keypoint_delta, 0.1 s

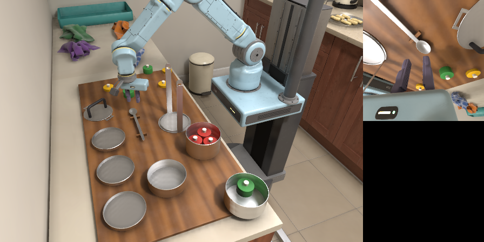R -208 608 908, 0 100 0, -99 0 17, 27. Base. Camera 1544, 0 62 78, 100 0 0

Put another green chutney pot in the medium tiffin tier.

R483504552500500500500500500
